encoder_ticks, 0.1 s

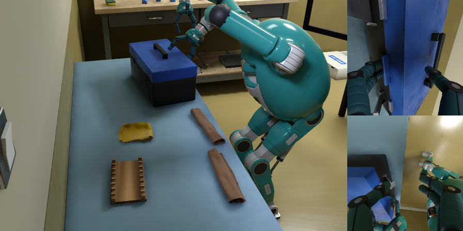R joints 138 123 -82 117 130 -97 -158, 357 -368 201, 4 35 -94, -99 -12 -9, 60, tips 0 -40 146, 12 38 147, -12 37 147. L joints 154 16 -90 100 -104 93 120, 459 -149 160, 74 6 -67, 67 5 74, 85, tips 0 51 146, 12 -51 147, -12 -51 147. Torso joints 336. Base. Camera 874 1449 788, -21 -84 -51, -97 24 0
3615,3449,1116,3376,3522,942,255,60,0,-40,146,12,38,147,-12,37,147,3795,2236,1027,3186,864,3106,3413,85,0,51,146,12,-51,147,-12,-51,147,336,0,0,2048

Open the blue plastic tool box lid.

3615,3449,1116,3376,3522,942,256,60,0,-40,146,12,38,147,-12,38,147,3797,2237,1030,3186,866,3107,3411,85,0,51,146,12,-51,147,-12,-51,147,336,0,0,2048
